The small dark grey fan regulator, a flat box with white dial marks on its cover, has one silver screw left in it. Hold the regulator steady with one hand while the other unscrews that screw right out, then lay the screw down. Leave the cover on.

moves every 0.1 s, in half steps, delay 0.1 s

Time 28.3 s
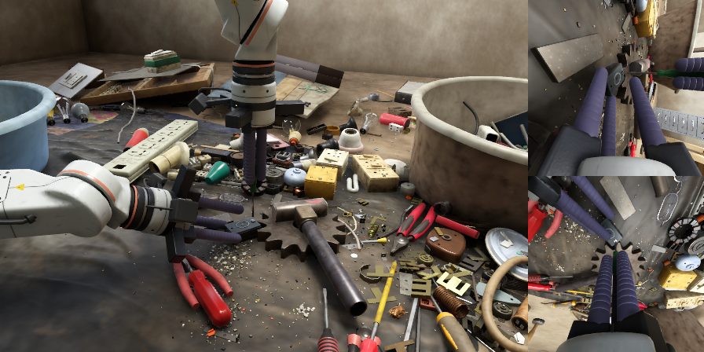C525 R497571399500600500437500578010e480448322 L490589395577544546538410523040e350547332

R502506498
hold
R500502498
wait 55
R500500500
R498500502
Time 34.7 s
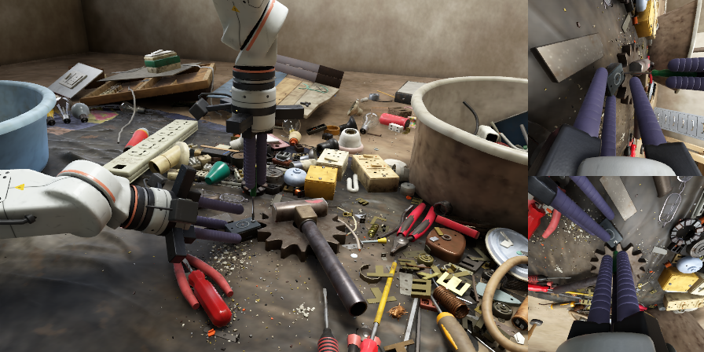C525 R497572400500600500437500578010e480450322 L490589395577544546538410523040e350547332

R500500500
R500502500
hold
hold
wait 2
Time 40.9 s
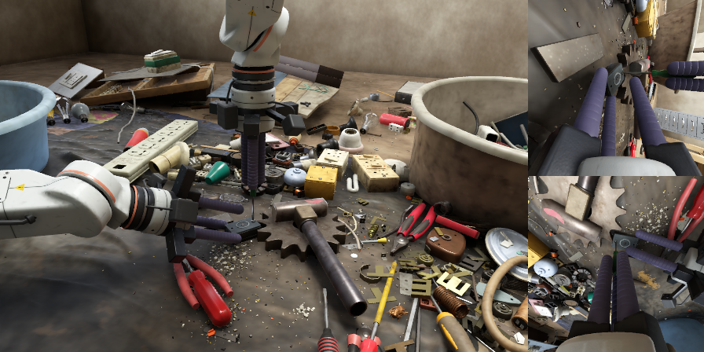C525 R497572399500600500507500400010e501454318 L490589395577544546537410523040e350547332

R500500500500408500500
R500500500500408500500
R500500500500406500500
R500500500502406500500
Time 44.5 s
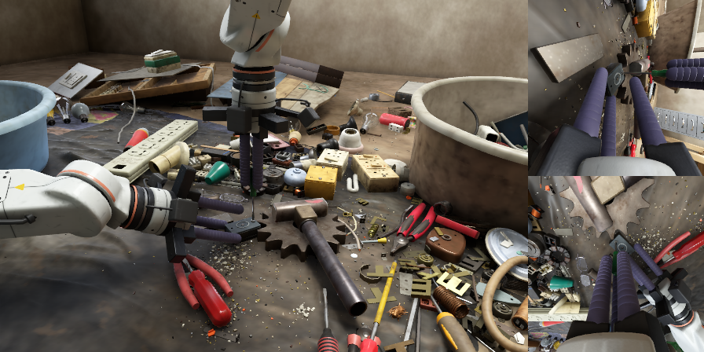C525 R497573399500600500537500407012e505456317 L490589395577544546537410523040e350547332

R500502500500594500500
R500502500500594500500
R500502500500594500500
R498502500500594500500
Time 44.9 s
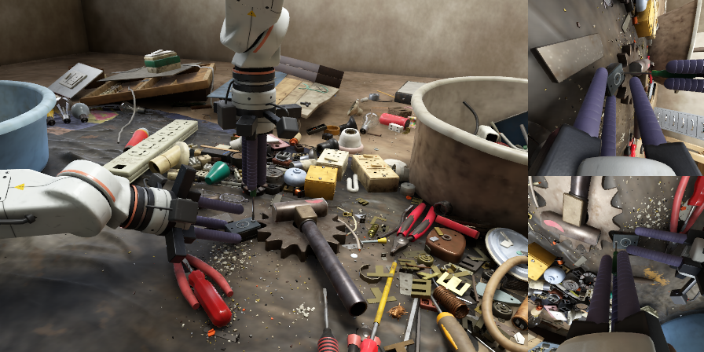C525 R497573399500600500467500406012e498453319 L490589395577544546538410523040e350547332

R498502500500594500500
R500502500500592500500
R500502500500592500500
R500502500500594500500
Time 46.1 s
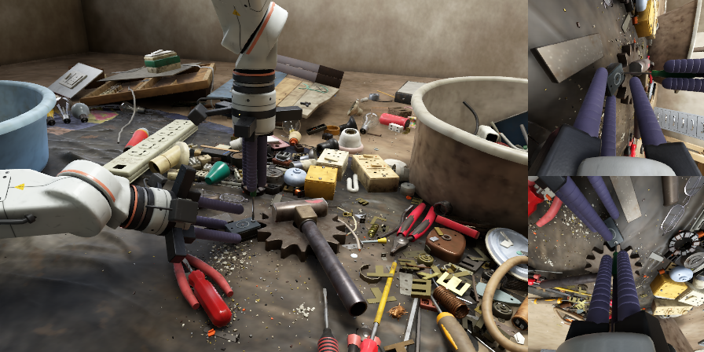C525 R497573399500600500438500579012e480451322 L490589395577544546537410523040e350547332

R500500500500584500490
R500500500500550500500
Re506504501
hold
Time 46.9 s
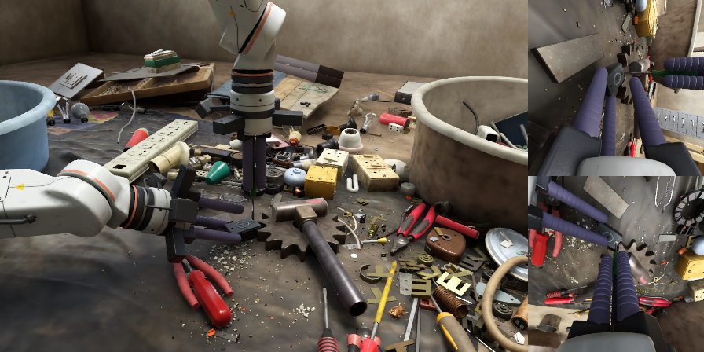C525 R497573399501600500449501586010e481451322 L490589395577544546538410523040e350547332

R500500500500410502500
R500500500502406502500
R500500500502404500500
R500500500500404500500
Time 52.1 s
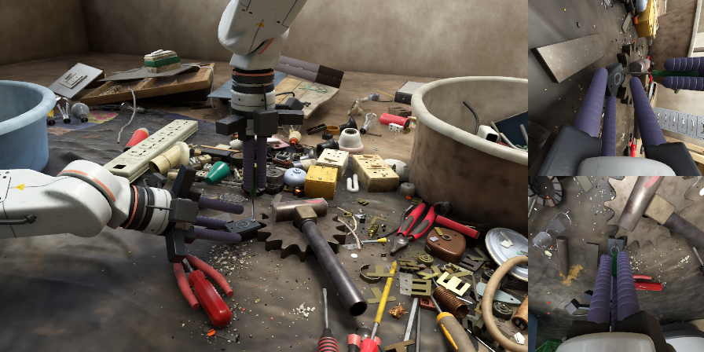C525 R497573399500600500599500484011e513463314 L490589395577544546537410523040e350547332

R500500498500588500500
R500500500500588500500
R500500500500590500500e481490506
R500500500500590500500
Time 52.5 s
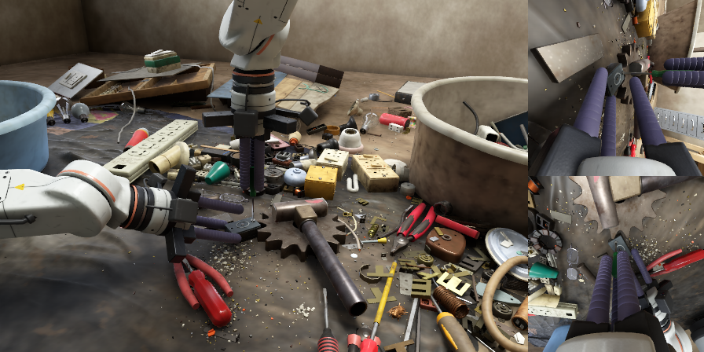C525 R497573399500600500567500426012e509459316 L490589395577544546538410523040e350547332

R500498500500590500500
R500498500500592500500
R500498500500594500500
R500498500500592500500
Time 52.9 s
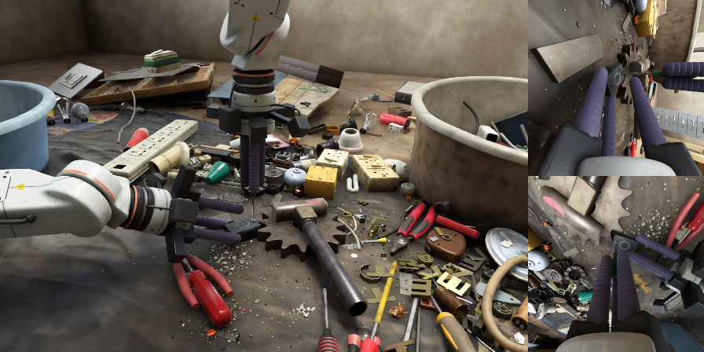C525 R497574399500600500494500400012e502455318 L490589395577544546538410523040e350547332

R500498500500592500500
R500498498500592500500
R498498500500592500500
R500498500500592500500
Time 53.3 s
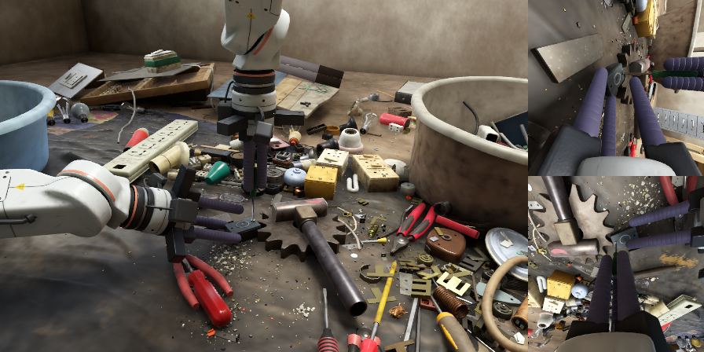C525 R497574399500600500437500422012e498453319 L490589395577544546538410523040e350547332

R500498500500592500500
R500498498500592500500
R500498500500594498500
R500498500500592498500
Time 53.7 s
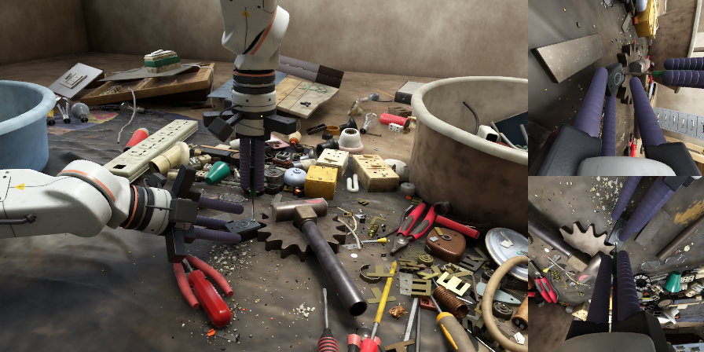C525 R497573399500600500402500482011e491451320 L490589395577544546538410523040e350547332

R500498500500592500500
R500498500502592500500
R500498500500592500500
R498498500500592500500
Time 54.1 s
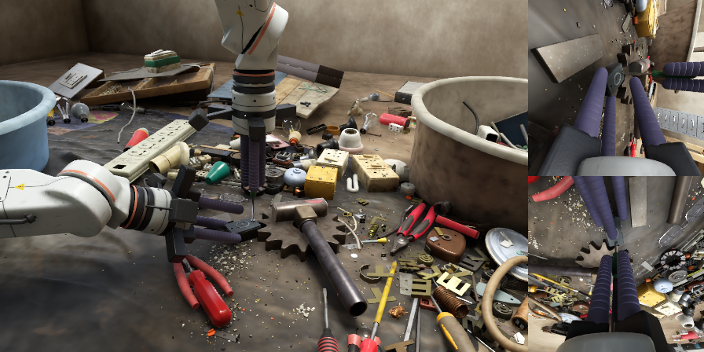C525 R497573399500600500414500550012e485450321 L490589395577544546538410523040e350547332

R500498500502594500500
R500498498500574500490
R500500498500532500500
hold
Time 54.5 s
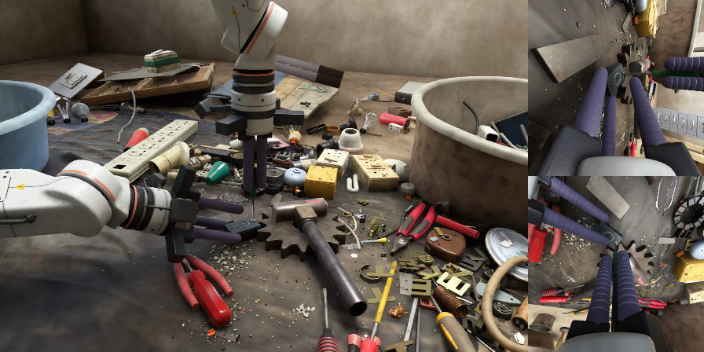C525 R497573399500600500462500593012e479451322 L490589395577544546538410523040e350547332

R500500500500498500500
R500500500500480500500
R500500498500444500500
R500500498500418500500
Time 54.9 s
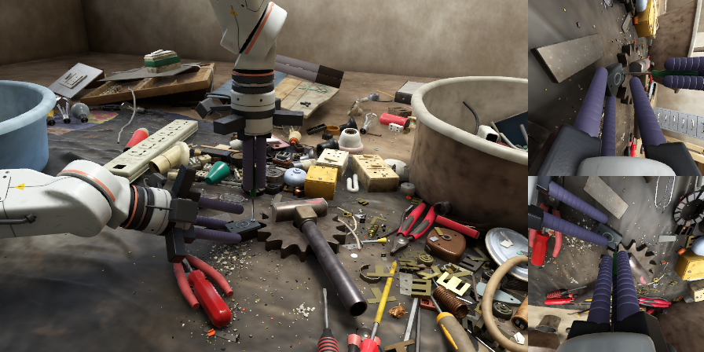C525 R497573399500600500459500591010e479451322 L490589395577544546538410523040e350547332

R500500500500408500500
R500500500500406502500
R500500500500406502500
R500500500500404500500e539508493
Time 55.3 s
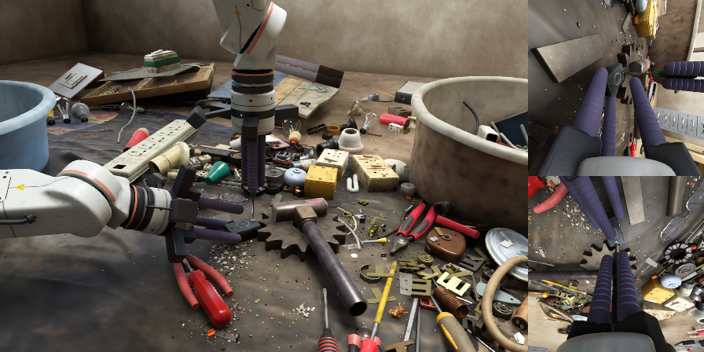C525 R497573399500600500411500546010e485450321 L490589395577544546537410523040e350547332

R500500500500404500500
R500500498500404502500
R500500498500404502500
R498500498500406500500
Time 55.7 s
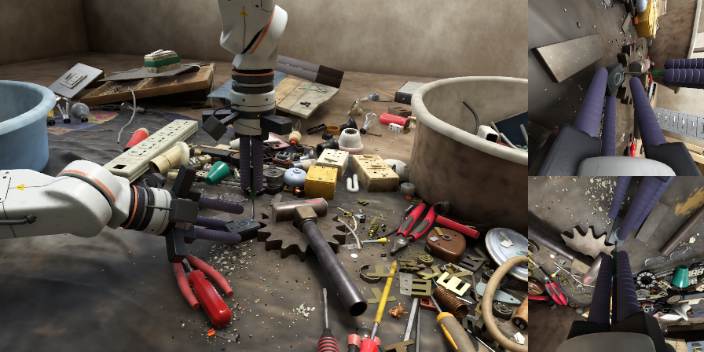C525 R497573399500600500403500475010e493451320 L490589395577544546537410523040e350547332

R498500498498406500500
R500500498498404500500
R500500498500404502500
R500500498500404502500
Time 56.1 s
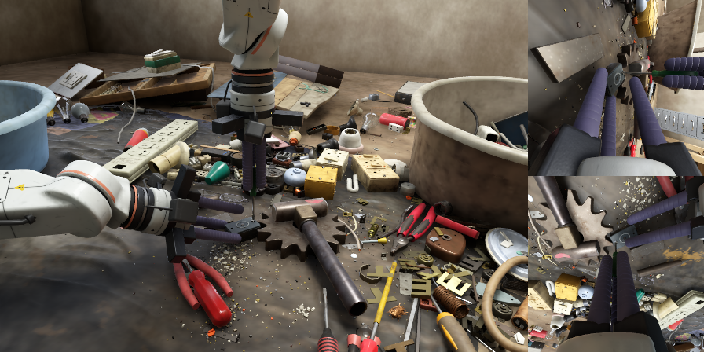C525 R497573399501600500451501413010e500453318 L490589395577544546537410523040e350547332

R500500498498404500500
R498500500498406500500
R500500498500408500500
R500500498500408500500
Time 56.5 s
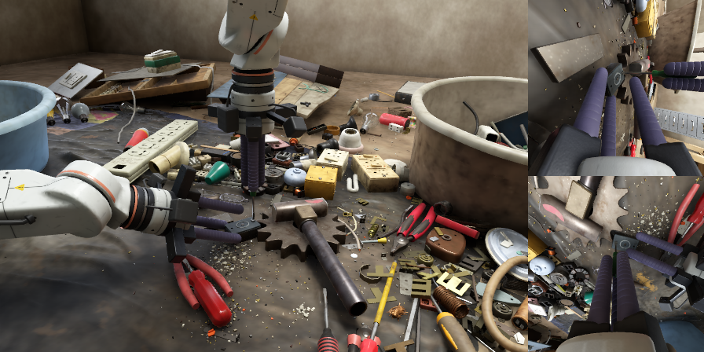C525 R497573399500600500512500401010e504456317 L490589395577544546537410523040e350547332

R500500498500408500500
R500500500498408500500
R500500500498408500500
R500500498500408500500e527530492
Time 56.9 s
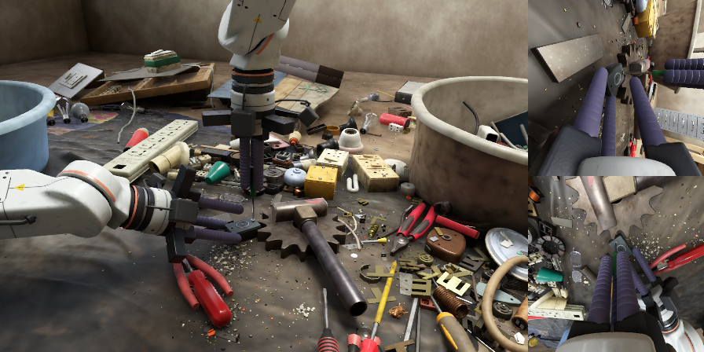C525 R497573399500600500579500438010e510460315 L490589395577544546537410523040e350547332

R500500498500410500500
R500500498500412502500
R500500498498412500509
R498500498500438500500
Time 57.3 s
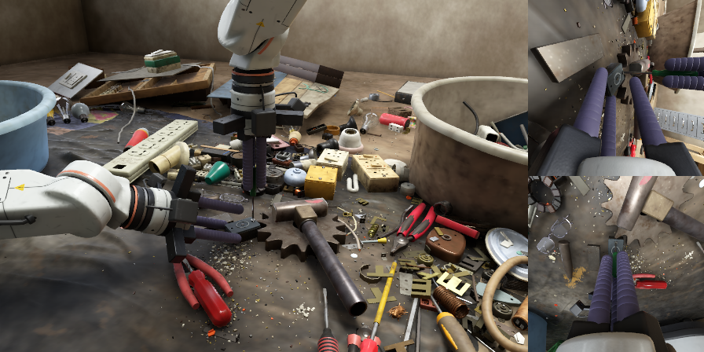C525 R497573399500600501600500493010e514464314 L490589395577544546537410523040e350548332

R500500498500474500500
hold
hold
hold
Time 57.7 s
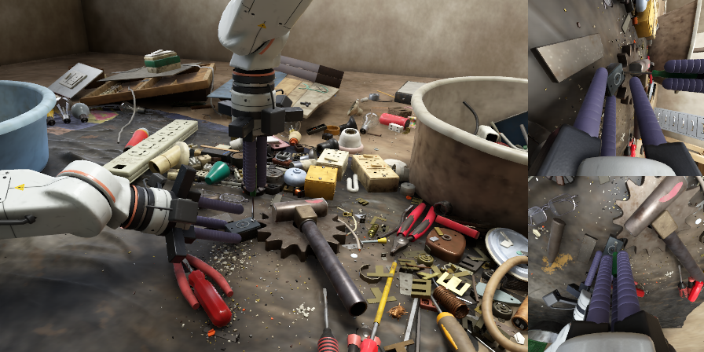C525 R497573399500600501598500521011e516465313 L490589395577544546537410523040e350547332

hold
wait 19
R500500500500536500500
R500500500500574500500
R498500500500586500500
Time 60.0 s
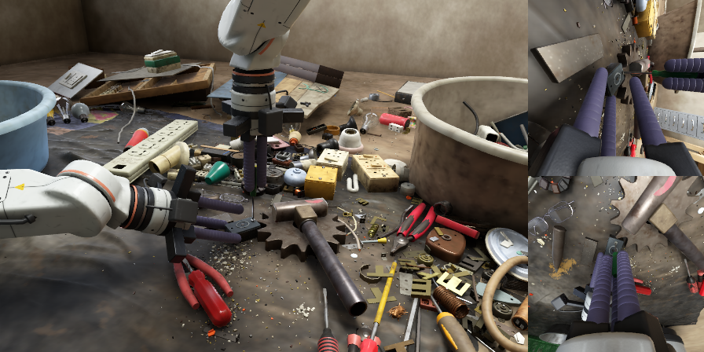C525 R497573399500600500600500494011e514463314 L490589395577544546538410523040e350547332

R500500500500588500500
R500500500500590500500e483492507
R500500500500592500500
R500500500500590500500
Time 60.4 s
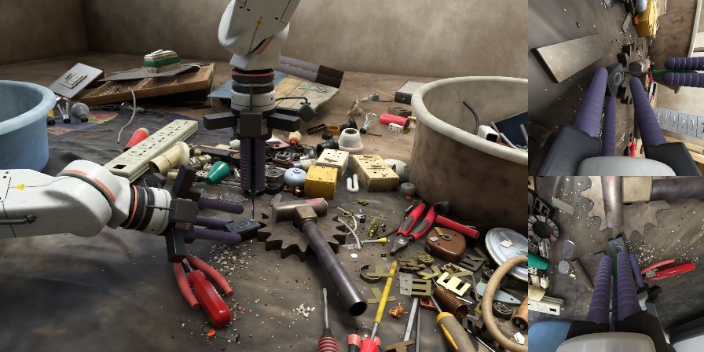C525 R497573399500600500579500438012e511461315 L490589395577544546538410523040e350547332

R500500498500590500500
R500500500500590500500
R500500500500590502500
R500498500500592500500
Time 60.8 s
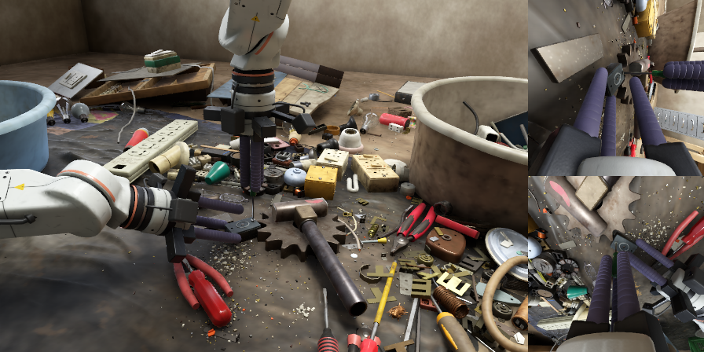C525 R497573399500600500521500402011e506457317 L490589395577544546538410523040e350547332

R500498498500594500500
R498498500500594500500
R498498500500594500500
R500498500500594500500
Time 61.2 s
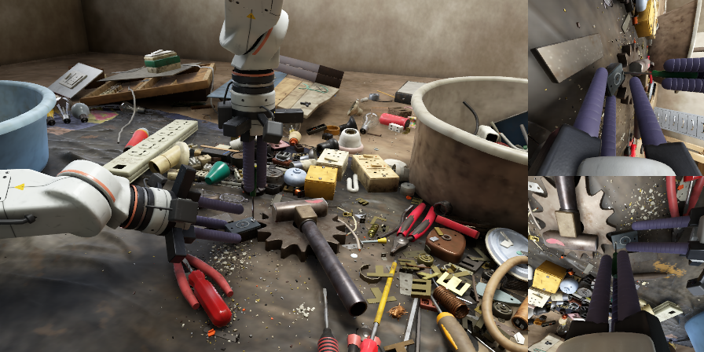C525 R497573399500600500452500412012e500454318 L490589395577544546538410523040e350547332

R500498500500594500500
R500498500500594500500
R500498500502594500500e480496504
R500498500502594500500
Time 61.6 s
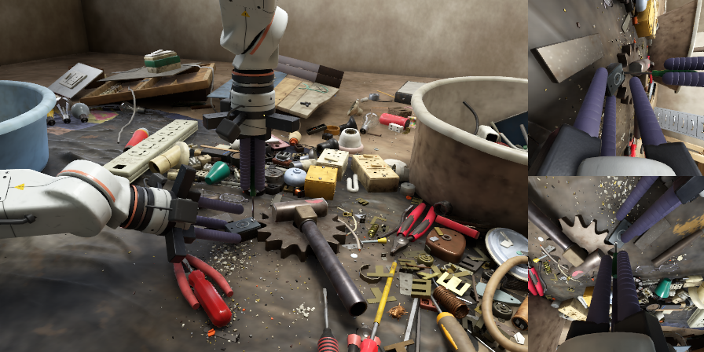C525 R497573399500600500406500466012e493452320 L490589395577544546538410523040e350547332

R500498498500594500500
R500498498500594500500
R500498500500594500500
R498500500500594500500
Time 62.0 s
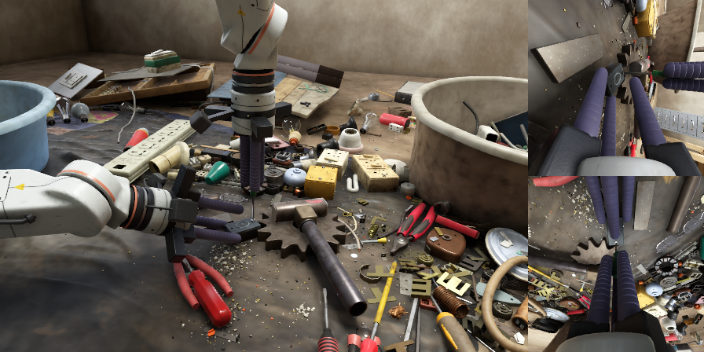C525 R497573399500600500411500545011e486450321 L490589395577544546538410523040e350547332

R498500500500594500500
R500500498500592500500
R502498498500580500490
R500498498500544500500
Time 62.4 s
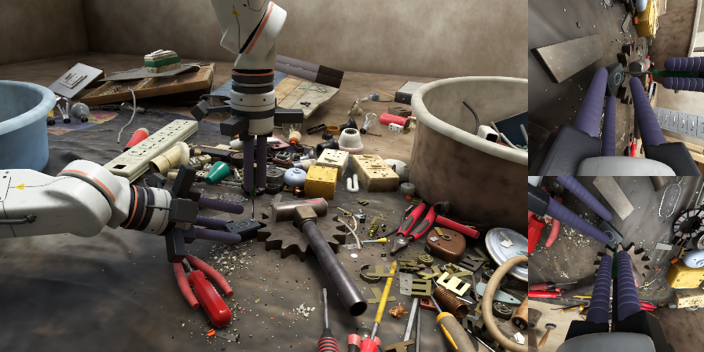C525 R497573399500600500453500588012e481451322 L490589395577544546538410523040e350547332

hold
R500498500500498500495
R500498500500488500495
R500498500500456500495
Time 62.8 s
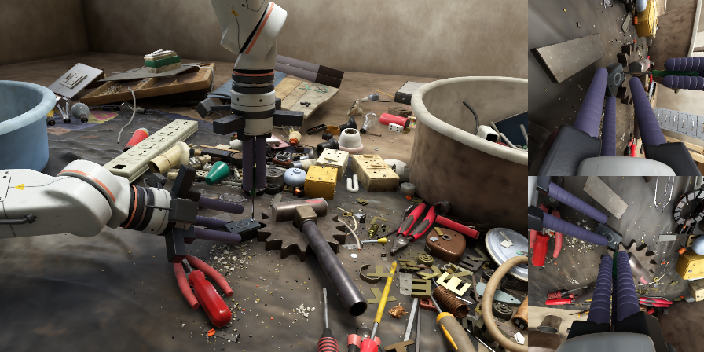C525 R497573399500600500462500593010e480451322 L490589395577544546538410523040e350547332

R500500498500424500500
R500500498500410500500
R500500500500408500500
R500500500500406500500
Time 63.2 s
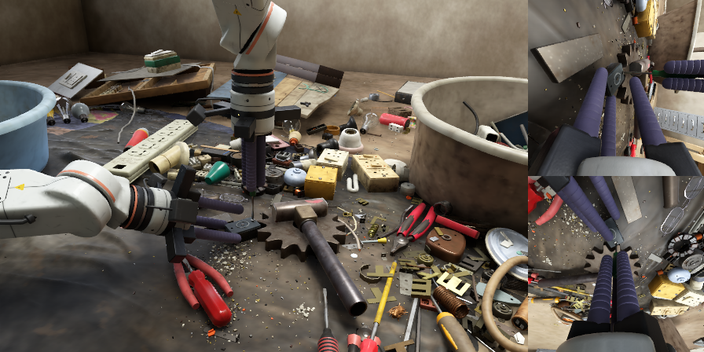C525 R497573399501600500418500558010e484450321 L490589395577544546538410523040e350547332

R500500500500404500500
R500500500500404500500
R500500498500404502500
R500500498500404502500
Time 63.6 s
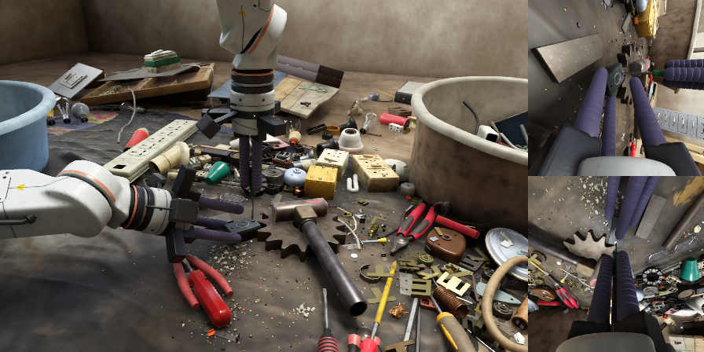C525 R497573399500600500401500489010e490451320 L490589395577544546537410523040e350548332

R500500500500406500500
R500500500500406500500
R500500500500404500500
R500500500500404500500
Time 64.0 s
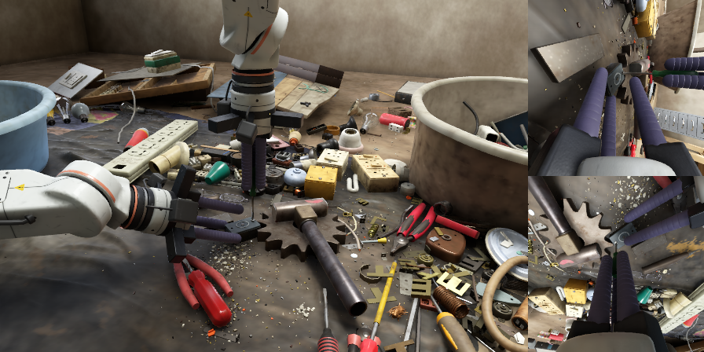C525 R497573399500600500433500426010e496452319 L490589395577544546537410523040e350548332

R500500500500404500500
R500500498500404500500
R500500498500406500500
R500500500500406500500
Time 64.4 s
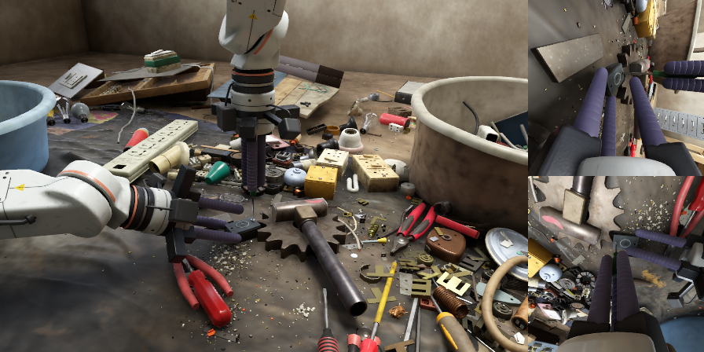C525 R497573399500600501499501400010e502455318 L490589395577544546537410523040e350548332

R500500500498408500500
R500500500500410500500e529526492
R500500500500408500500
R498500500500408500500
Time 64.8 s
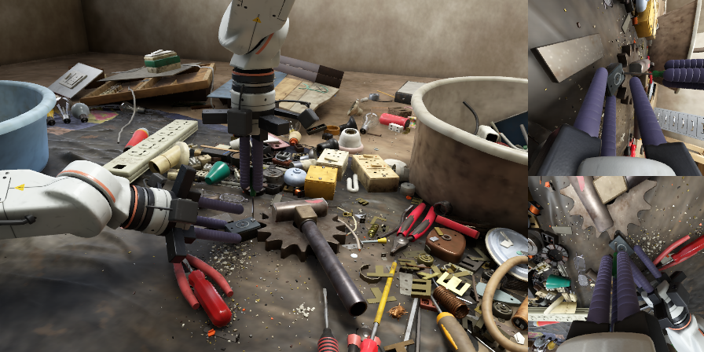C525 R497573399500600500563500423011e508459316 L490589395577544546537410523040e350548332

R498500500500410500500
R500500500500410502500
R500500500500410502500
R500500498502412500500
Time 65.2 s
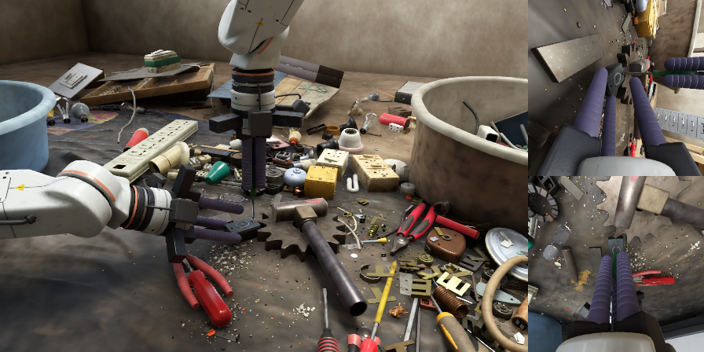C525 R497573399500600500599500489010e513464314 L490589395577544546537410523040e350548332

R500500498502428500509
R500500500500464500500
R500500500500490500500
hold
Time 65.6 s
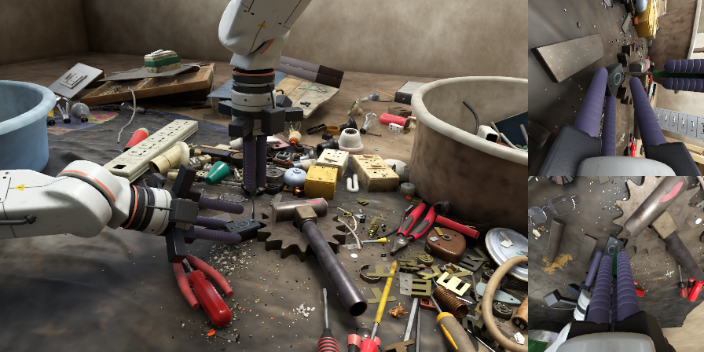C525 R497573399500600500598500522011e515465313 L490589395577544546537410523040e350548332

R500500500500500500500
hold
hold
hold
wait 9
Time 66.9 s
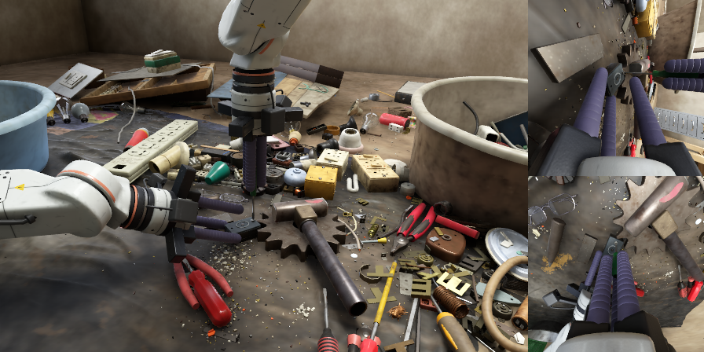C525 R497573399500600500598500522011e515465313 L490589395577544546538410523040e350548332

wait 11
R498500500500536500500e496502502
R498500500500574500500
R500500500500588500500
R500500498500588500500
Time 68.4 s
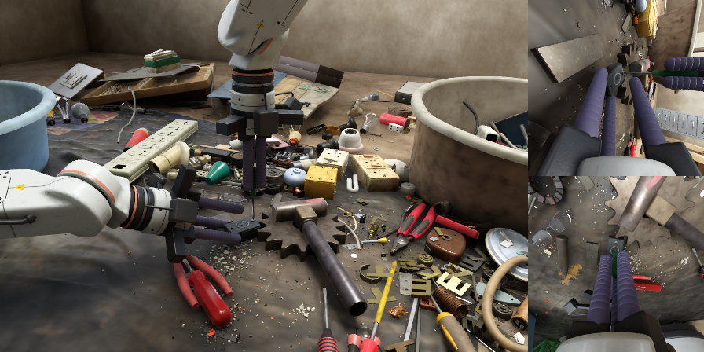C525 R497573399500600500599500486011e514464314 L490589395577544546538410523040e350547332

R500498498500590500500
R500498500500590500500
R500498500500590500500
R500498500500590500500e481490506
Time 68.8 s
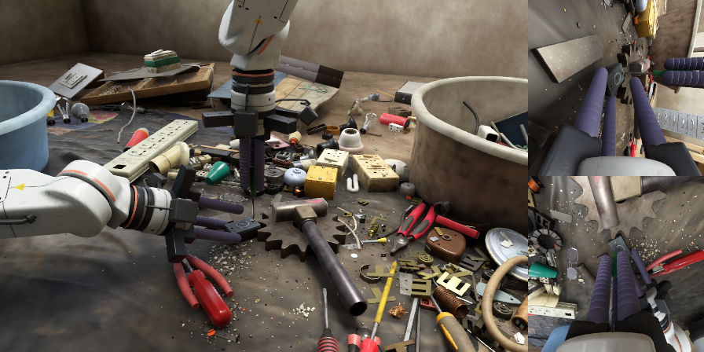C525 R497573399500600500561500421012e508459316 L490589395577544546538410523040e350547332

R500498500500590500500
R500498500500592500500
R498498500500594500500
R500498500500594500500
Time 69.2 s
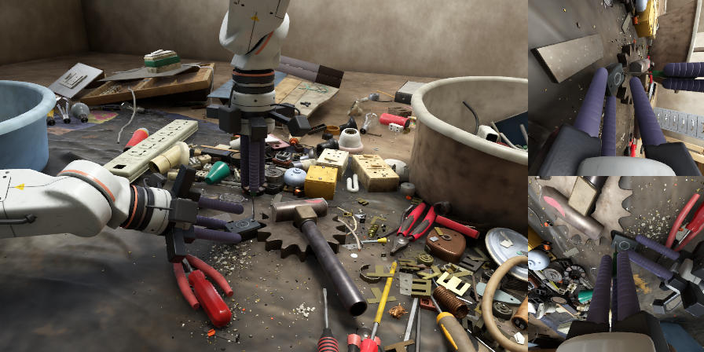C525 R497573399500600500504500400012e505456317 L490589395577544546538410523040e350547332

R500498500500594500500
R500498498500594500500
R500498498500594500500
R500498500500594500500
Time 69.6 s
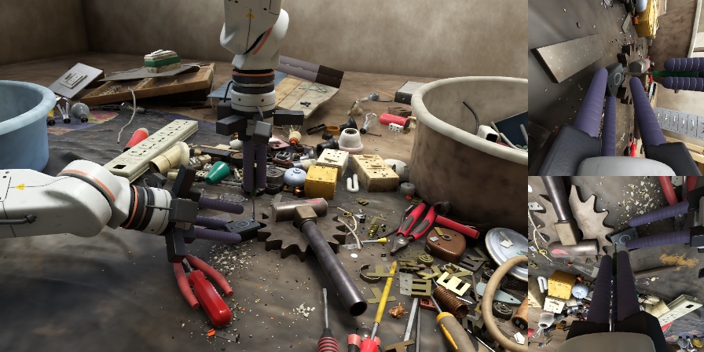C525 R497573399500600500436500423011e498453319 L490589395577544546538410523040e350547332

R498498500500594500500
R500498500500594500500
R500498500500594500500
R500498500500594500500
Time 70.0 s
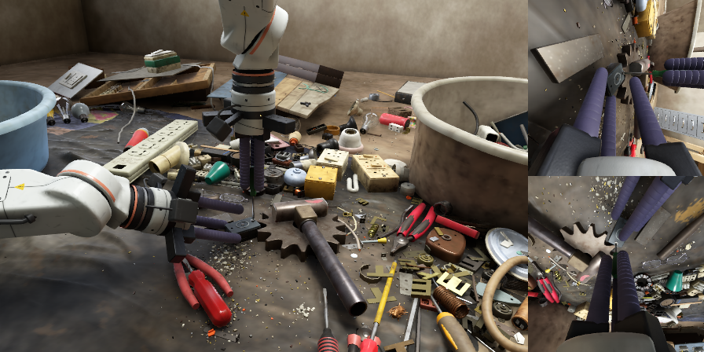C525 R497573399500600500401500484011e492451320 L490589395577544546538410523040e350547332

R500498498500594500500
R500498498500594500500
R500498500502594500500
R500498500500592500500
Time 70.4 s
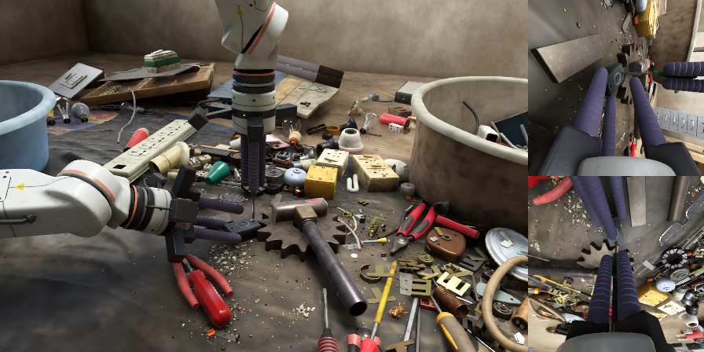C525 R497573399500600500416500553012e485451321 L490589395577544546538410523040e350547332

R500498500500592500500
R500500500500582500490
R498500498500544498500
R500500498500508500500
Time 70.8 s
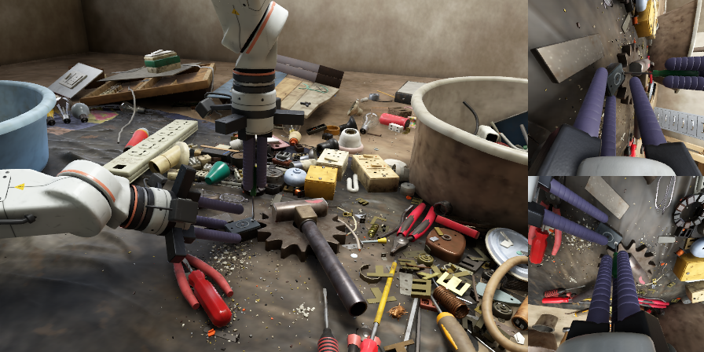C525 R497573399500600500463500593011e480451322 L490589395577544546538410523040e350547332

hold
R500500498500490500500
R500500498500458498500
R498498500500424500500
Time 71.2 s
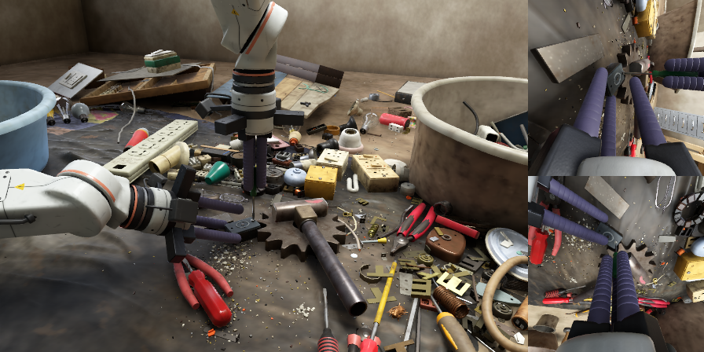C525 R497573399500600500456500590010e480450322 L490589395577544546538410523040e350547332

R500500500500410500500
R500500500500406500500
R500500500500404502500
R500500500500404502500
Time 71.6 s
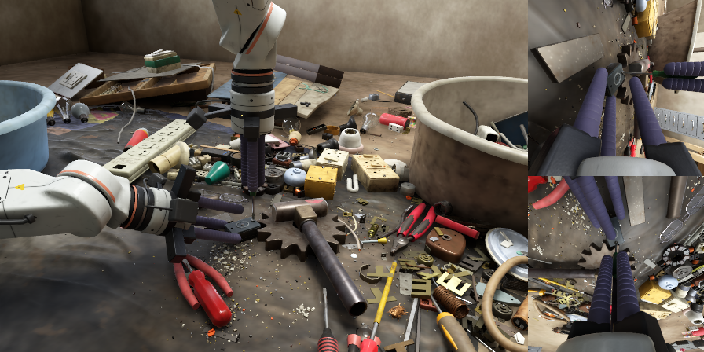C525 R497573399500600500406500534010e486450321 L490589395577544546537410523040e350547332

R500500500500404500500e539510493
R500500498500406500500
R500500498500406502500
R500500498500404502500
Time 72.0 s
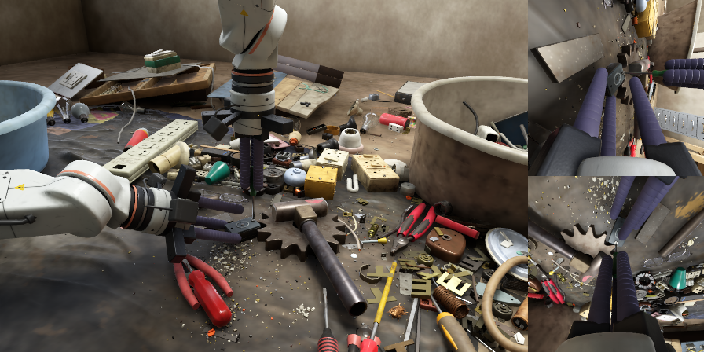C525 R497573399500600501407501463010e494451320 L490589395577544546537410523040e350547332

R498500500498404500500
R498500500498406500500
R500500498500406502500
R500500498500404502500
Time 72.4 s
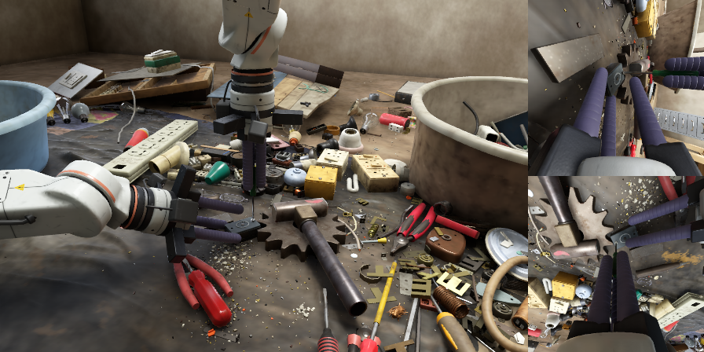C525 R497573399500600501455501411010e500453318 L490589395577544546537410523040e350548332

R498500498498404500500
R498500498498404500500
R498500498498406502500
R498500498498408502500
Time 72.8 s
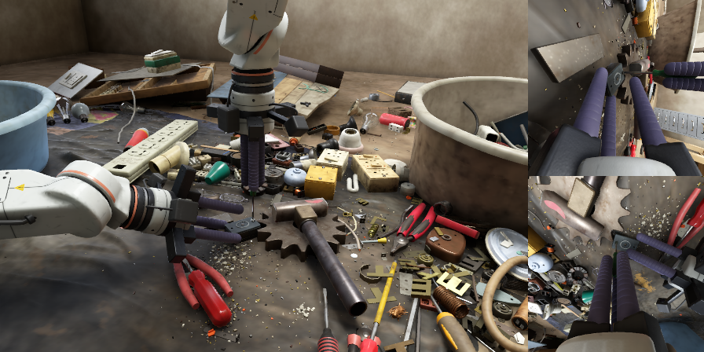C525 R497573399501600501517500401010e504455317 L490589395577544546537410523040e350548332

R498500498500410500500
R500500496500410500500
R500500498498408500500
R500500498498408500500e522532496
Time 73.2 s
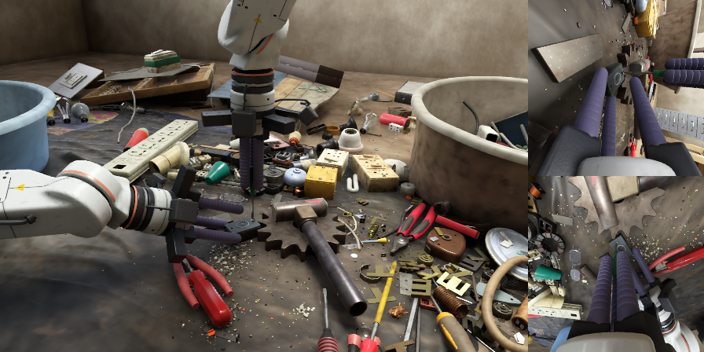C525 R497573399500600501581500442010e510460315 L490589395577544546537410523040e350548332

R500500498498408500500
R500500498498410500500
R500500498498412500500
R500500498500428500509
